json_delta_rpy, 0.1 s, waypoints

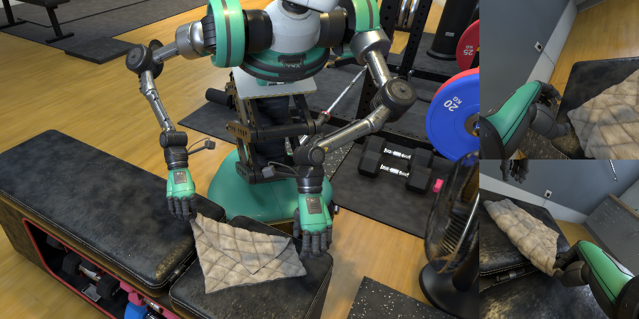R 419 -362 523, 18 6 -98, 98 -4 18, 0, tips 14 39 125, 22 52 126, 3 49 126, -12 47 122, -27 49 109. L 620 -112 565, -4 -7 -100, -100 4 4, 52, tips 15 -14 124, 21 -81 125, 4 -80 125, -13 -81 121, -28 -83 109. Camera 1169 -402 1268, -78 19 -59, 23 97 1

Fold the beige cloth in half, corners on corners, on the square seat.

{"right": {"position": {"x": -25.5, "y": -7.9, "z": -21.0}, "rotation": {"roll": -0.1, "pitch": 1.0, "yaw": 0.0}, "thumb": {"thumb_x": 7.3, "thumb_y": 44.6, "thumb_z": -26.7}, "index": {"index_x": -4.2, "index_y": -28.1, "index_z": -14.7}, "middle": {"middle_x": 2.5, "middle_y": -13.3, "middle_z": -7.6}, "little": {"little_x": 0.1, "little_y": 0.4, "little_z": 0.5}}, "left": {"position": {"x": 5.3, "y": -0.6, "z": 1.9}, "rotation": {"roll": 0.0, "pitch": -0.1, "yaw": 0.0}, "grip": 0.53, "thumb": {"thumb_x": -0.1, "thumb_y": -0.1, "thumb_z": 0.0}, "index": {"index_x": -0.8, "index_y": -0.4, "index_z": -0.2}, "middle": {"middle_x": 0.0, "middle_y": 0.6, "middle_z": 0.0}, "ring": {"ring_x": 0.0, "ring_y": 0.7, "ring_z": 0.0}, "little": {"little_x": 0.1, "little_y": 0.5, "little_z": -0.1}}}
